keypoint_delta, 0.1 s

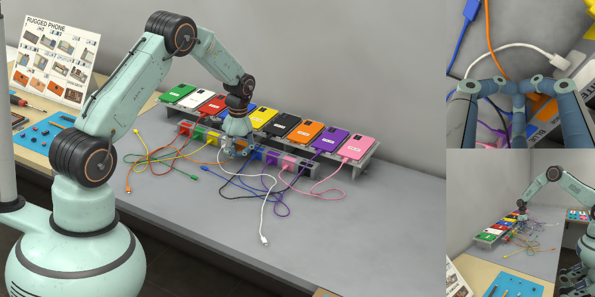R 38 998 1571, -3 100 -2, 56 3 83, 1, tips 0 -11 131, 8 0 133, -6 0 134. Base. Camera 1019, 0 53 85, 100 0 0

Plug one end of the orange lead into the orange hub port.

R502498503503501504497501496t500501499i492500496m508499496 B500500500
